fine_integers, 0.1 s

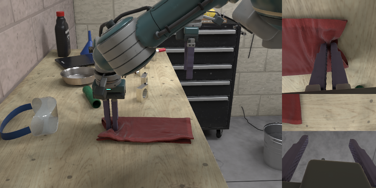R 354 46 1032, 0 0 -100, 85 -53 0, 80. L 329 318 922, 12 -7 -99, 53 85 0, 7. Camera -359 603 1322, 81 -44 -38, -48 -88 -1
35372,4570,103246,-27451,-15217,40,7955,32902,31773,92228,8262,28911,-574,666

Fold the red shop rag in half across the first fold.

35363,4566,103251,-27452,-15218,41,7955,32334,30948,94328,8267,28916,-603,450
